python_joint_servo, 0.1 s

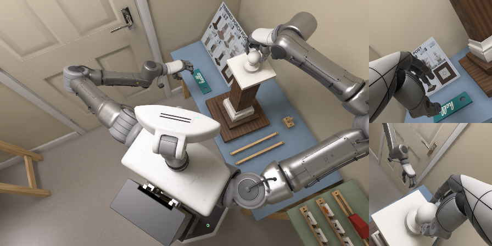R joints 101 59 -68 113 112 -60 3, 563 -26 1209, 0 -2 -100, 24 97 -2, 28, tips 13 20 134, 16 79 135, 7 48 69, -11 45 61. L joints 19 80 -57 117 -17 -9 84, 542 300 860, 31 -21 -93, -76 53 -37, 54, tips 13 -16 134, 25 -86 135, 6 -86 135, -11 -86 131. Torso joints 718. Base. Camera -39 -141 1997, 27 25 -93, 51 -86 -8
right.servo_j([1.765, 1.026, -1.188, 1.976, 1.955, -1.049, 0.045])
right.gripper.move(0.028)
right.move_thumb(0.013, 0.020, 0.134)
right.move_index(0.016, 0.079, 0.135)
right.move_middle(0.007, 0.048, 0.069)
right.move_ring(-0.011, 0.045, 0.061)
left.servo_j([0.323, 1.401, -0.996, 2.034, -0.290, -0.162, 1.459])
left.gripper.move(0.054)
left.move_thumb(0.013, -0.016, 0.134)
left.move_index(0.025, -0.086, 0.135)
left.move_middle(0.006, -0.086, 0.135)
left.move_ring(-0.011, -0.086, 0.131)
torso.move(0.718)
base.move(0.000, 0.000, 0.000)

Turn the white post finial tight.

right.servo_j([1.881, 1.061, -1.358, 2.143, 1.596, -1.011, 0.768])
right.gripper.move(0.013)
right.move_thumb(0.014, 0.033, 0.132)
right.move_index(0.017, 0.068, 0.133)
right.move_middle(0.007, 0.049, 0.068)
right.move_ring(-0.011, 0.046, 0.060)
left.servo_j([0.322, 1.397, -0.995, 2.030, -0.292, -0.161, 1.457])
left.move_middle(0.006, -0.085, 0.135)
torso.move(0.719)
